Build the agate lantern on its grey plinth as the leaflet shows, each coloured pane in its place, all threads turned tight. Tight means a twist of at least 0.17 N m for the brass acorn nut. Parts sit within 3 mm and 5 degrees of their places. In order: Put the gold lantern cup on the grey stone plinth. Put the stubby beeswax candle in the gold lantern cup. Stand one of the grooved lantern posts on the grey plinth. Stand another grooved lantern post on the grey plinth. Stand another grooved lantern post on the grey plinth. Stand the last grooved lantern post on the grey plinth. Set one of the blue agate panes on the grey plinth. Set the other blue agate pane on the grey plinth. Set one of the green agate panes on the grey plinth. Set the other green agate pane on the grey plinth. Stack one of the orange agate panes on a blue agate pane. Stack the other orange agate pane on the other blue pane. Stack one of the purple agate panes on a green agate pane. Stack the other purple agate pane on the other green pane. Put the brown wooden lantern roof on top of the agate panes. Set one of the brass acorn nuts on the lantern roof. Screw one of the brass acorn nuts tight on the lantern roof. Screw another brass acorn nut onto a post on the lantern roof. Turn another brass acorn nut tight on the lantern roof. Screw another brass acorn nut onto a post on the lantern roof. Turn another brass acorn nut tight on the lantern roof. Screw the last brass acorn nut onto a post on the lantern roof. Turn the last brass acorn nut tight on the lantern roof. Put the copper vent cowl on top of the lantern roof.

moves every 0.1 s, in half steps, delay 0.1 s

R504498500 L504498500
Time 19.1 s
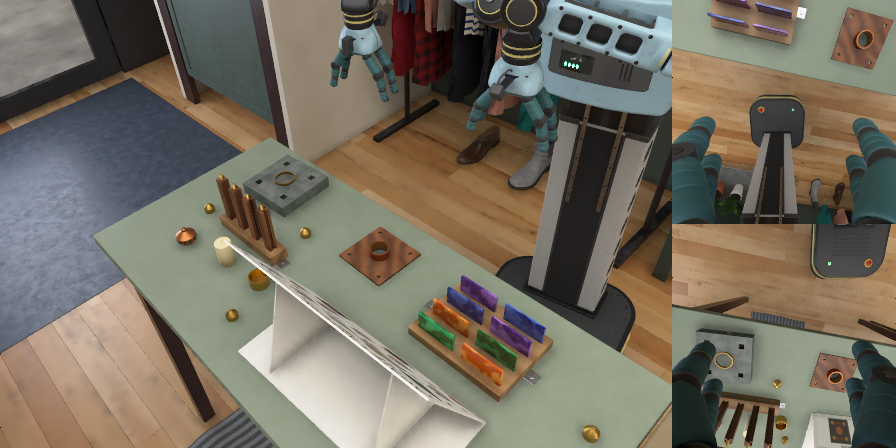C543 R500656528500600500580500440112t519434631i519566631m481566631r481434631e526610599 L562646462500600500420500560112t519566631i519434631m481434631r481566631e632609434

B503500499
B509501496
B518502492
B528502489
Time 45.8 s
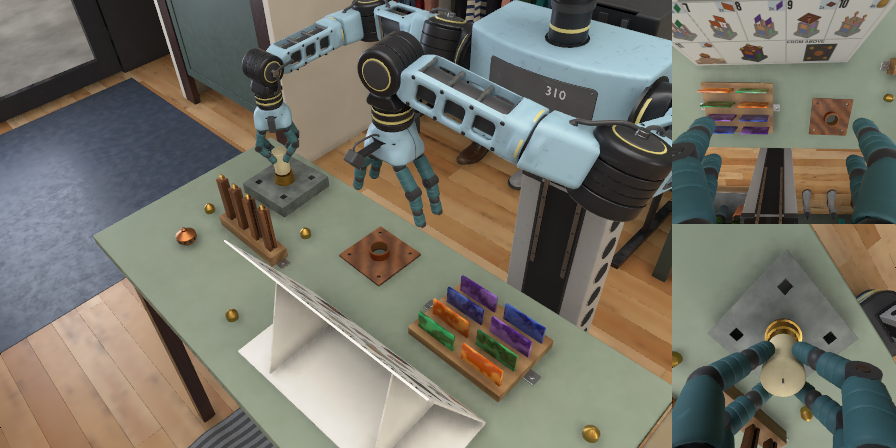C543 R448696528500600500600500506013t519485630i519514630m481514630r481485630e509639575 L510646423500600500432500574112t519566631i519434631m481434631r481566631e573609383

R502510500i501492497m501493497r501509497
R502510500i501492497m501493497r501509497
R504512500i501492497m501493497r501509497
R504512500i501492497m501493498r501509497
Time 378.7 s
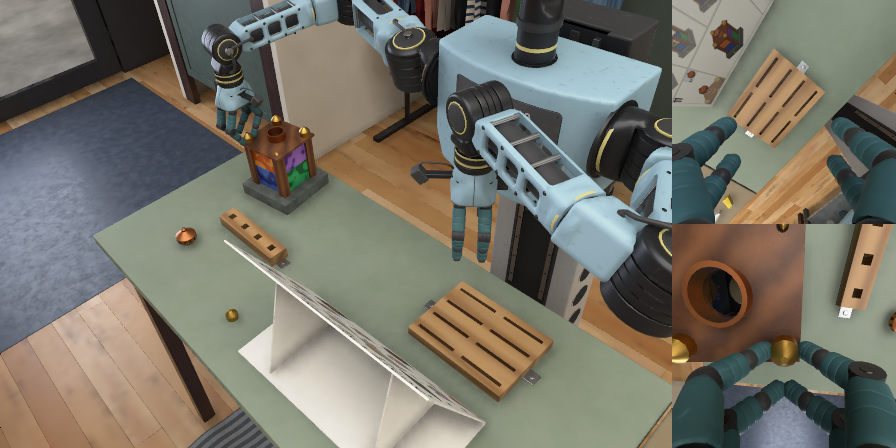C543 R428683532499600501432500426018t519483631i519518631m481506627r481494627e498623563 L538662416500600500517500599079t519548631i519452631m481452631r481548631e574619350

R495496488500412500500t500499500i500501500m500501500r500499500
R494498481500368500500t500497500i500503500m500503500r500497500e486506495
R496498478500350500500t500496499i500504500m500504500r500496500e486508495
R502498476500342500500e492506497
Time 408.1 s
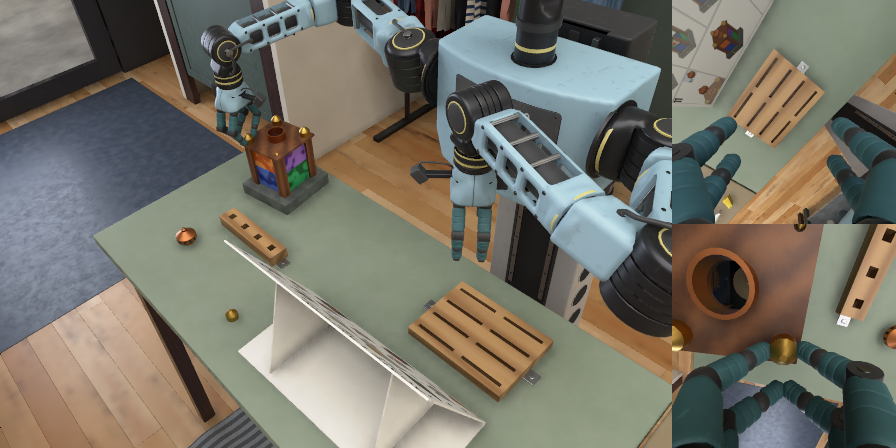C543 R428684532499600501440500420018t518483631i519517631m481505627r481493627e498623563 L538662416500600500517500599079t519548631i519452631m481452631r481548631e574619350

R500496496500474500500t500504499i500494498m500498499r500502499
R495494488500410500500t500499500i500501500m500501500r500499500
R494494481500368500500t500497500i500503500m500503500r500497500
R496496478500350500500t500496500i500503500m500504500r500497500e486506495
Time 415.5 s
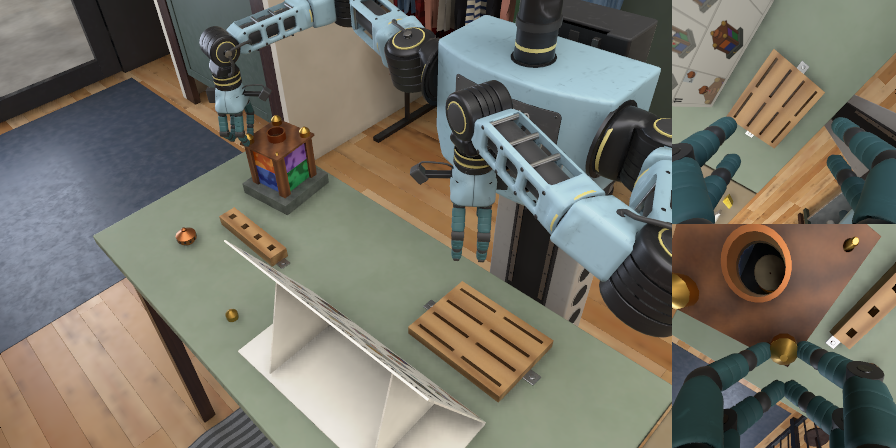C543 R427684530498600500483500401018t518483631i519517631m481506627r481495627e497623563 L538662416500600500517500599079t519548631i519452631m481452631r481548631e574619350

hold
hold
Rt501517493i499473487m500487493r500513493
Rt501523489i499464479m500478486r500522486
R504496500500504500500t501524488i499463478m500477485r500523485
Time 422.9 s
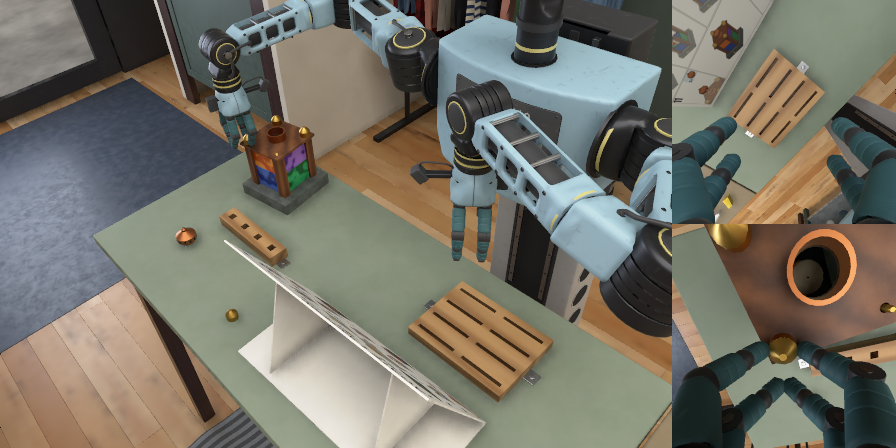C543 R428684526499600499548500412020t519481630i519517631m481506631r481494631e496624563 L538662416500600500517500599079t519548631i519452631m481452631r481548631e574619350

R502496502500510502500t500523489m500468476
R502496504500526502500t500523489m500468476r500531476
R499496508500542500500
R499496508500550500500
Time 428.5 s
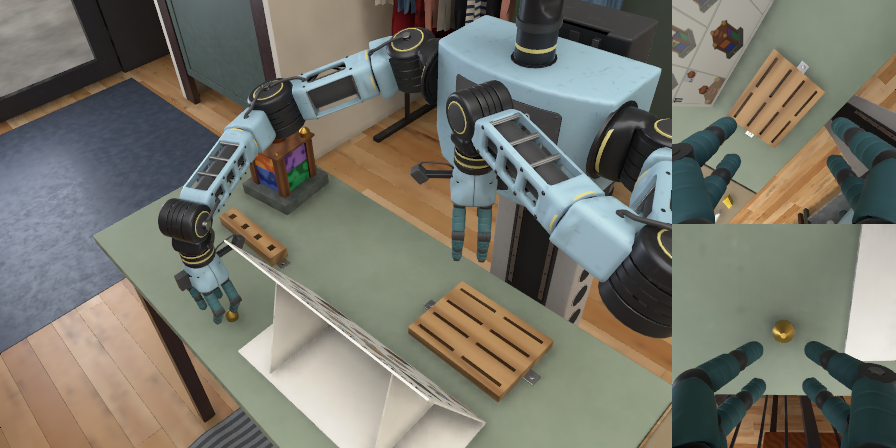C543 R423710427500600500569500428034t519475630i519525631m481525631r481475631e458646495 L538662416500600500517500599079t519548631i519452631m481452631r481548631e574619350

R506524503
R506538505
R504546502
R504542502
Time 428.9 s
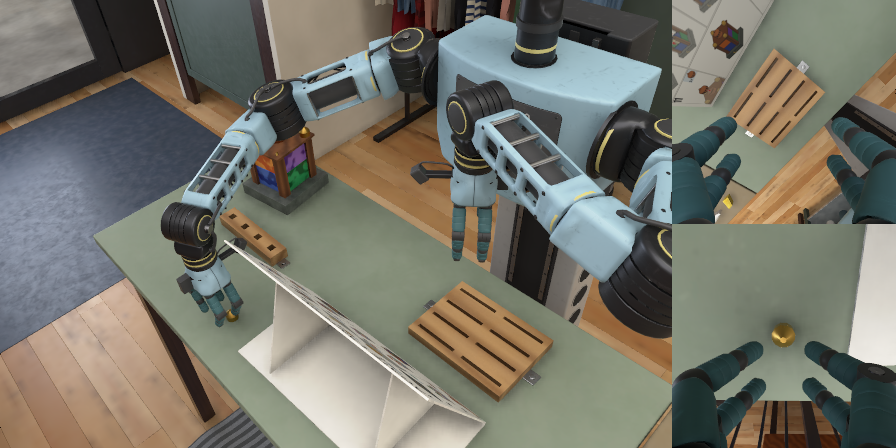C543 R424714427500600500569500428034t519475630i519525631m481525631r481475631e459648494 L538662416500600500517500599079t519548631i519452631m481452631r481548631e574619350

R502534502
R502520502
R502512502t500505500i500495500m500494500r500505500
R504506500t500511500i500489500m500489500r500511500
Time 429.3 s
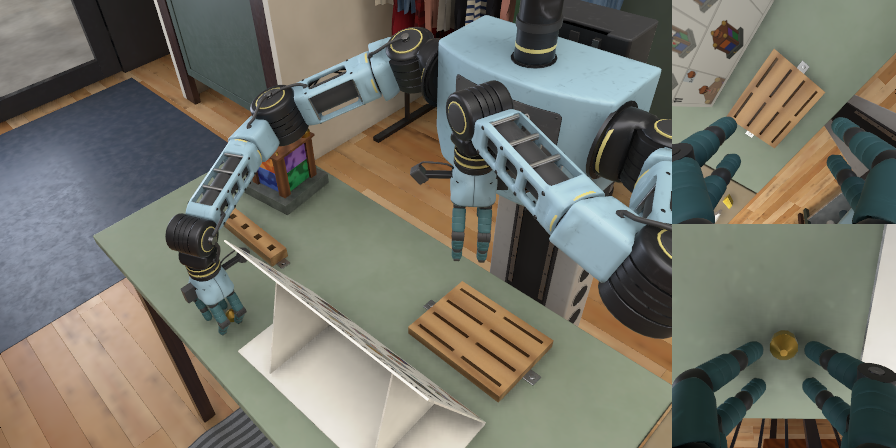C543 R424720427500600500569500428034t519475630i519525631m481525631r481475631e459650494 L538662416500600500517500599079t519548631i519452631m481452631r481548631e574619350

R504504500i500489500
Rt500502500i500495499m500495499r500505499
R502500500t500505498i500489496m500491496r500509496
Rt500510495i500482492m500485493r500514493
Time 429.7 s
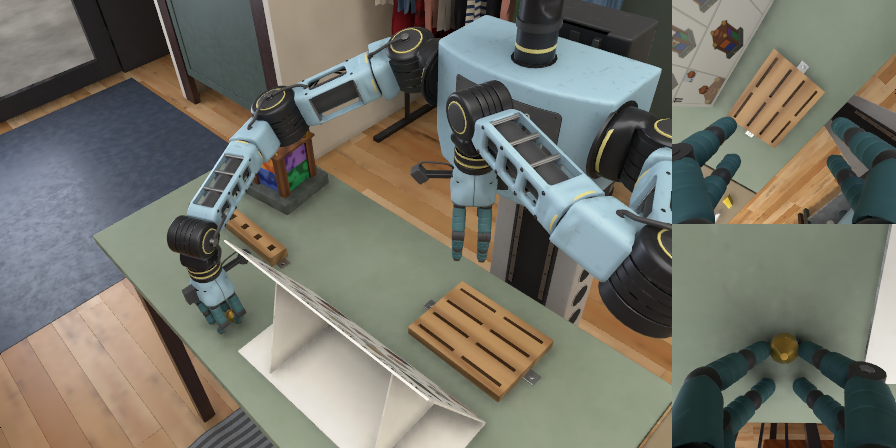C543 R424721427500600500569500428022t519481631i519519631m481515631r481485630e459650494 L538662416500600500517500599079t519548631i519452631m481452631r481548631e574619350

Rt500511495r500514493
Rt500513495i500481492m500489495r500511495
Rm500493497
Rr500507498
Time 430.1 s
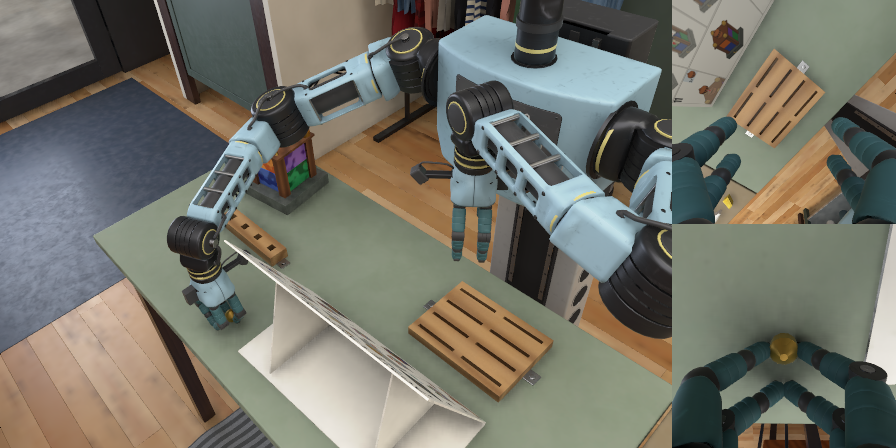C543 R424721427500600500569500428019t519482630i519518630m481506627r481494626e459650494 L538662416500600500517500599079t519548631i519452631m481452631r481548631e574619350

hold
hold
R504482500
R504464504500496500500
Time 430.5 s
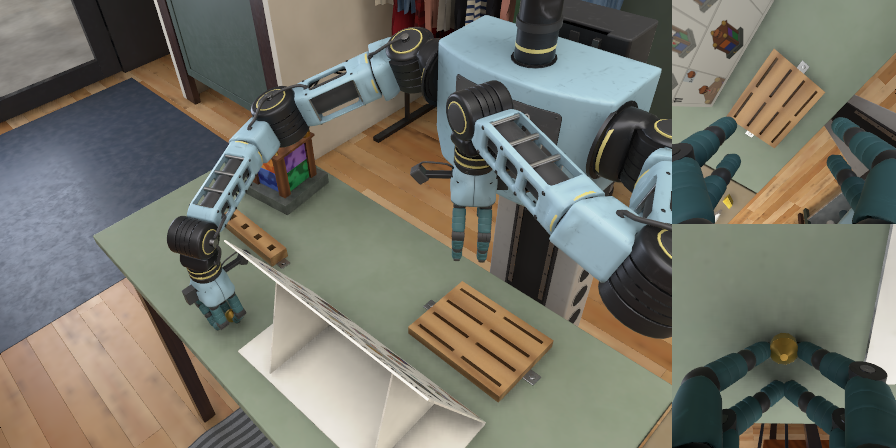C543 R424721427500600500569500428019t519482630i519518630m481506627r481494627e459650494 L538662416500600500517500599079t519548631i519452631m481452631r481548631e574619350

R510440523500476500500
R518422550500454500500
R529410585500422500500
R540404614500394500500
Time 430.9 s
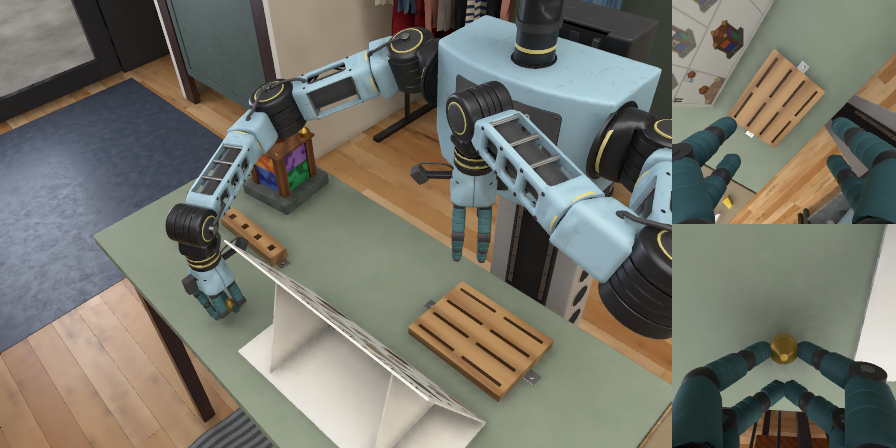C543 R425713430500600500576500435019t519482630i519518630m481506627r481494627e458647499 L538662416500600500517500599079t519548631i519452631m481452631r481548631e574619350

R546408635502374500500
R551414645502364500500
R553420649502360498500
R553426649502358498500
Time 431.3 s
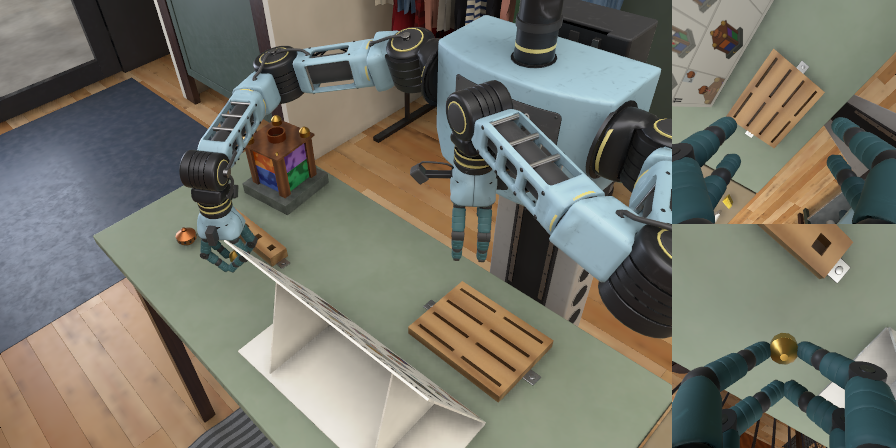C543 R431699449499600499600501492019t519482630i519518630m481506627r481494627e460640521 L538662416500600500517500599079t519548631i519452631m481452631r481548631e574619350

R553432649504358498500
R553436649504358498500
R553440649504358498500
R553444649504358498500e613460606
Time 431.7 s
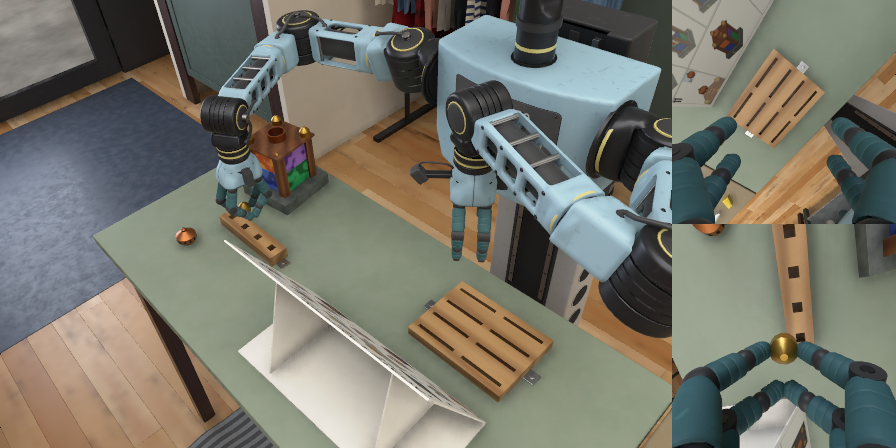C543 R439686476499600499570502572019t519483630i519518630m481506627r481494627e475629548 L538662416500600500517500599079t519548631i519452631m481452631r481548631e574619350

R555450651502358498500
R553456647502360498500
R552468639502366498500
R547478625502380498500e622486549
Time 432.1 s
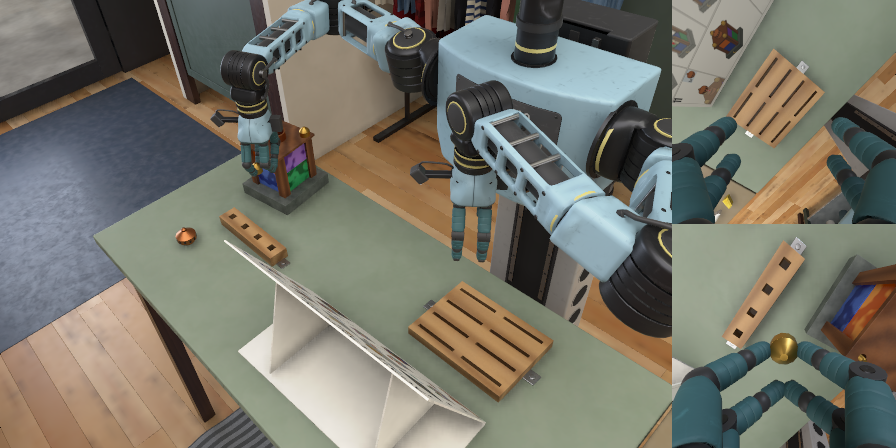C543 R446679497499600499509501600019t519483630i519518630m481506627r481494627e491625560 L538662416500600500517500599079t519548631i519452631m481452631r481548631e574619350

R536494596502408498500
R524506566502436498500
R515510537502464498500
hold
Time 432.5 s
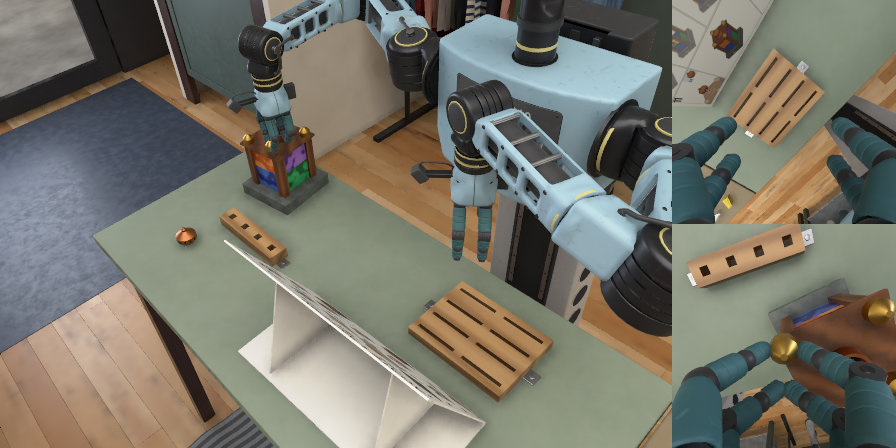C543 R452678514499600499454500589019t519483630i519518630m481506627r481494627e508623567 L538662416500600500517500599079t519548631i519452631m481452631r481548631e574619350

hold
hold
hold
hold
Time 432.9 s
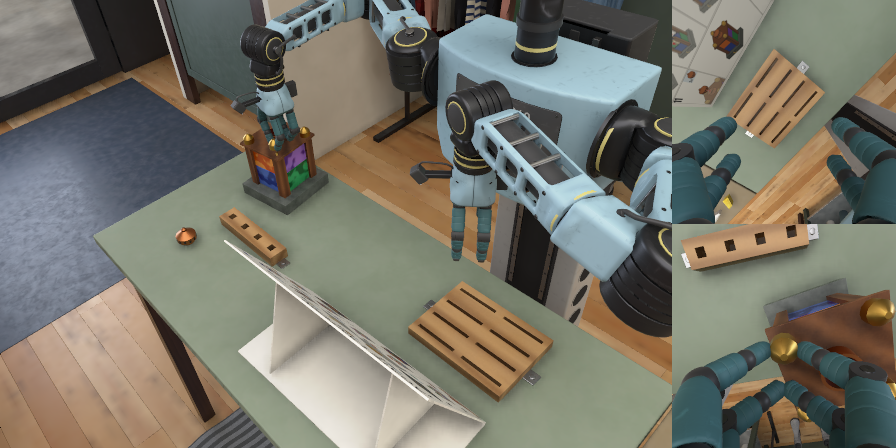C543 R453679517500600500447500585019t519483630i519518630m481506627r481494627e510623567 L538662416500600500517500599079t519548631i519452631m481452631r481548631e574619350

R504500500
R504506500
R504510500
R504512500
R504510500
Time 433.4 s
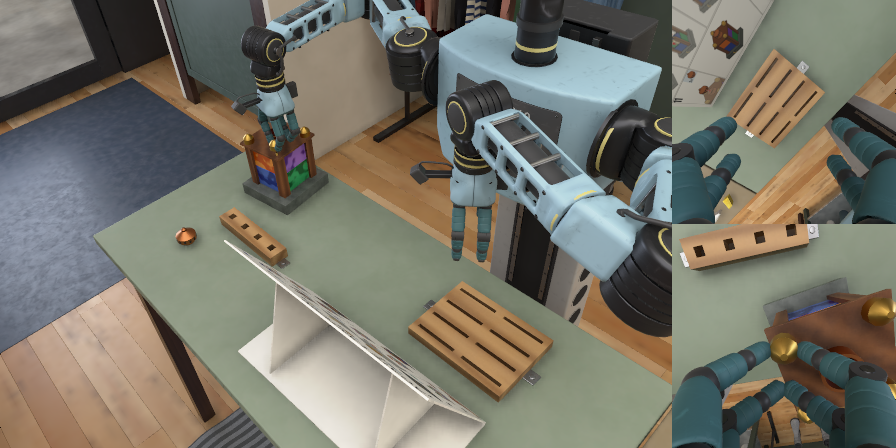C543 R453680517500600500448500585019t519483630i519518630m481506627r481494627e510623567 L538662416500600500517500599079t519548631i519452631m481452631r481548631e574619350

R504510498
R504508498
R502508498
R502506500
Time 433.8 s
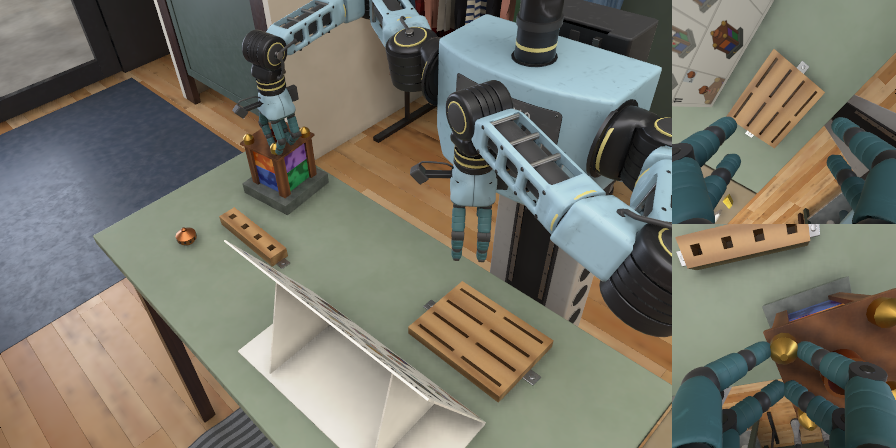C543 R453682517500600500448500585019t519483630i519518630m481506627r481494627e510622567 L538662416500600500517500599079t519548631i519452631m481452631r481548631e574619350

R502506500
hold
hold
hold
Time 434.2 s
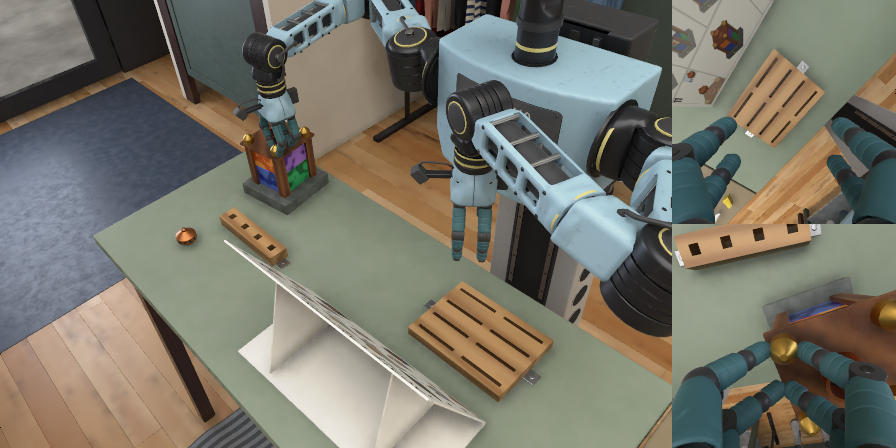C543 R453683516500600500448500585019t519483630i519518630m481506627r481494627e510622567 L538662416500600500517500599079t519548631i519452631m481452631r481548631e574619350

R505500494500544498500t499512496i500480492m500492496r500508496
R507500487500590498500e486502495
R506500480500626498500e482502494
R504500478500640498500e484502497
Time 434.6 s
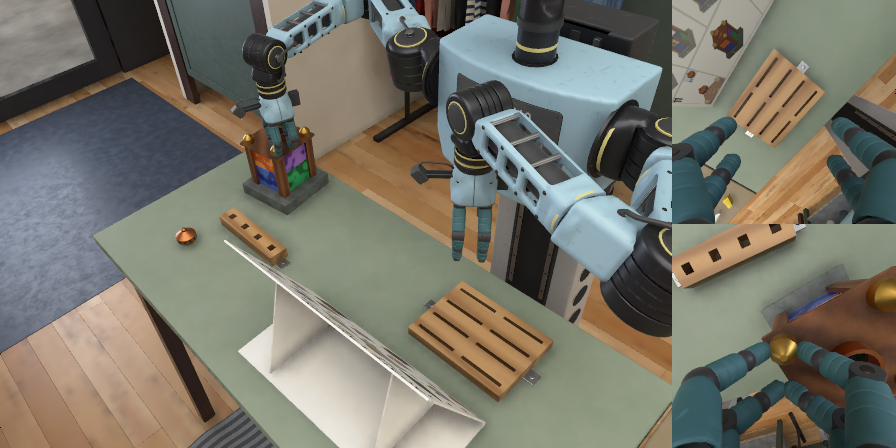C543 R453683515501600500473500596019t518482630i519518630m481506627r481494627e509622567 L538662416500600500517500599079t519548631i519452631m481452631r481548631e574619350

R500500478500646498500e482500496
R496500478498648500500e479500492
R492500481498648500500e482498494
R487500483500648500500e478502494
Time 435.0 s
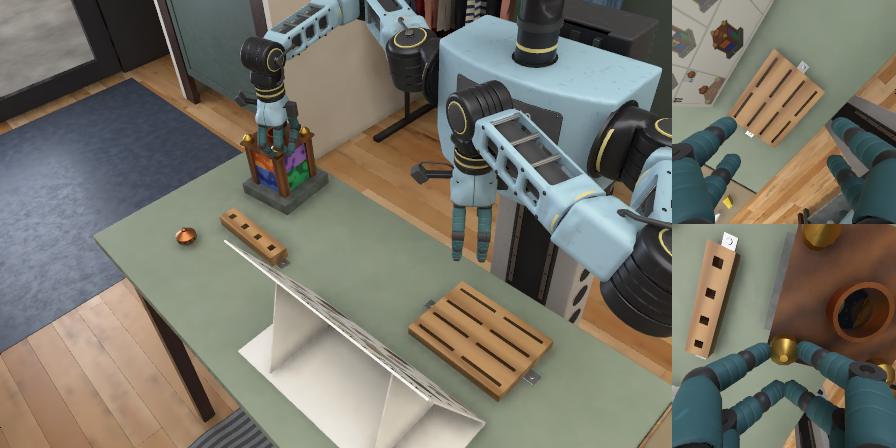C543 R453683512501600499550500587019t518482630i519518630m481506627r481494627e507622566 L538662416500600500517500599079t519548631i519452631m481452631r481548631e574619350

R485500487500648500500
R483500490500648500500
R480500494498646500500t501513496i500479491m500491496
R480500500498646500500e486500495
